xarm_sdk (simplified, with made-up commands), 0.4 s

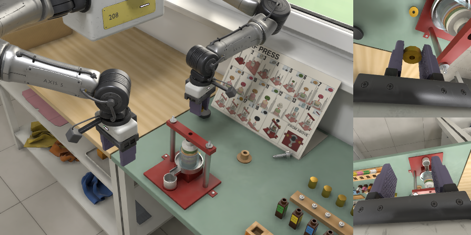R 471 -341 326, 0 0 -100, -100 0 0, 60. L 379 35 211, 0 0 -100, 15 -99 0, 28. Base. Camera 1067 -728 994, -56 54 -63, 68 73 2
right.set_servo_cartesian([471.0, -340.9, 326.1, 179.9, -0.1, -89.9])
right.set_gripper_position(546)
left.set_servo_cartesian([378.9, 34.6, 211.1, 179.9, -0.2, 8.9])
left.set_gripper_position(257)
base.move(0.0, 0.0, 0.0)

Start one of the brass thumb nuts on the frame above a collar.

right.set_servo_cartesian([471.0, -341.2, 326.6, 179.9, -0.1, -89.9])
left.set_servo_cartesian([353.1, -42.1, 232.6, 179.9, -0.3, 29.1])
left.set_gripper_position(0)
base.move(-0.2, 0.0, 0.0)
